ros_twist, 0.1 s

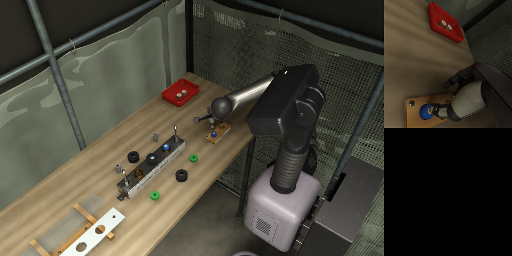R 436 -220 52, 1 0 -100, 69 -73 1, 21, tips 13 16 105, 13 63 106, 6 36 62, -8 34 55. Base. Camera -94 566 977, 44 -55 -71, -79 -62 -1

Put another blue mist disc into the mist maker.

twist: {linear: {x: -0.027, y: 0.013, z: 0.002}, angular: {x: 0.00, y: 0.00, z: 0.00}}
gripper: {position: 0.021}
thumb: {thumb_x: 0.000, thumb_y: 0.000, thumb_z: 0.000}
index: {index_x: 0.000, index_y: 0.000, index_z: 0.000}
middle: {middle_x: 0.000, middle_y: 0.000, middle_z: 0.000}
ring: {ring_x: 0.000, ring_y: 0.000, ring_z: 0.000}
cmd_vel: {linear: {x: 0.000, y: 0.000}, angular: {z: 0.00}}
